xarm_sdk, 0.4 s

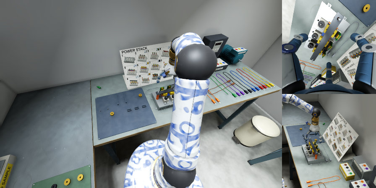R 519 -155 166, 0 0 -100, 99 14 0, 122, tips 0 -68 147, 60 35 147, -61 35 147. Base. Camera 16 135 690, 64 -13 -76, -20 -98 0
arm.set_servo_cartesian([518.8, -154.7, 165.6, -179.7, -0.1, 97.9])
arm.set_gripper_position(733)
arm.move_thumb(0.0, -68.0, 146.8)
arm.move_index(60.2, 34.8, 147.0)
arm.move_middle(-60.9, 35.0, 147.1)
base.move(0.0, 0.0, 0.0)

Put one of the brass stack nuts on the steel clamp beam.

arm.set_servo_cartesian([521.7, -149.0, 200.3, -179.9, -0.1, 102.5])
arm.set_gripper_position(569)
arm.move_thumb(0.0, -59.6, 146.4)
arm.move_index(43.9, 25.8, 146.4)
arm.move_middle(-44.9, 26.2, 146.5)
base.move(-0.1, 0.0, 0.0)
